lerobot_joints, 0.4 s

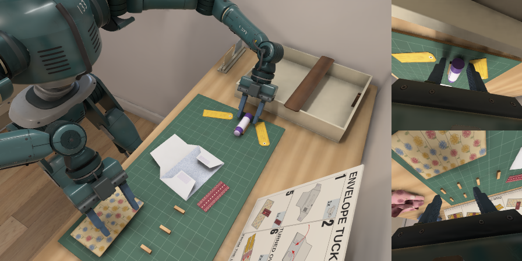R joints 113 56 -125 129 -121 68 -89, 446 -235 93, 49 -8 -87, 17 99 0, 68. L joints 78 52 -90 76 -68 69 -73, 531 259 28, 0 -47 -88, 100 0 0, 45. Torso joints 337. Base. Camera 727 -378 665, -36 57 -74, 85 53 0
{"right_j1.pos": 113.4, "right_j2.pos": 55.6, "right_j3.pos": -124.8, "right_j4.pos": 129.3, "right_j5.pos": -120.9, "right_j6.pos": 67.6, "right_j7.pos": -88.9, "right_grip.pos": 62, "left_j1.pos": 78.0, "left_j2.pos": 51.7, "left_j3.pos": -89.7, "left_j4.pos": 75.6, "left_j5.pos": -67.9, "left_j6.pos": 69.3, "left_j7.pos": -73.0, "left_grip.pos": 41, "t1.pos": 336.6, "forward.pos": 0.0, "left.pos": 0.0, "turn_left.pos": 0.0}

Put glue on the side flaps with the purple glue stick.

{"right_j1.pos": 113.4, "right_j2.pos": 55.6, "right_j3.pos": -124.8, "right_j4.pos": 129.3, "right_j5.pos": -120.9, "right_j6.pos": 67.6, "right_j7.pos": -88.9, "right_grip.pos": 62, "left_j1.pos": 77.8, "left_j2.pos": 51.6, "left_j3.pos": -89.7, "left_j4.pos": 75.4, "left_j5.pos": -68.0, "left_j6.pos": 69.1, "left_j7.pos": -73.2, "left_grip.pos": 4, "t1.pos": 336.6, "forward.pos": -0.1, "left.pos": 0.0, "turn_left.pos": 0.0}
